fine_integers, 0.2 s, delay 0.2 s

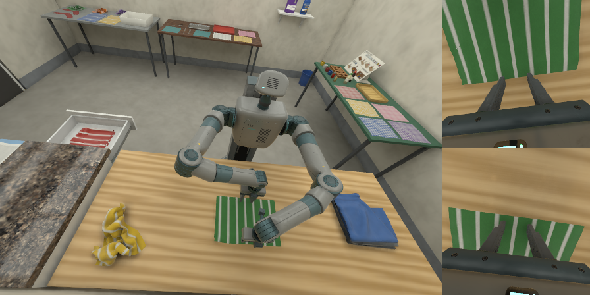R 472 -23 826, 0 -1 -100, -3 100 -1, 55. L 687 -19 856, -4 0 -100, -4 100 0, 56. Base. Camera 856 -241 1752, -63 3 -77, -8 99 11
47211,-2346,82628,-427,31392,-122,5463,68683,-1909,85629,583,-31048,4,5551,0,0,0

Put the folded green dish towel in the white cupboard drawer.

46663,-2791,82881,-654,31367,126,5463,67731,-1990,82753,592,-31407,-25,5551,-16,-4,1
